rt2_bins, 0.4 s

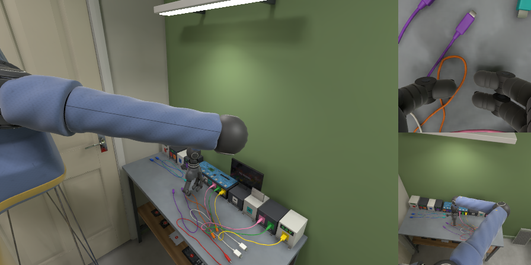R 700 -270 30, 0 1 -100, 100 6 0, 20, tips 0 -22 159, 15 20 160, -15 21 160. Base. Camera 37 -882 814, 69 60 -41, 66 -75 1

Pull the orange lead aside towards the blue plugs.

0 127 127 108 127 127 119 230 128 132 128 128 125 128 128 125 128 128 128 128
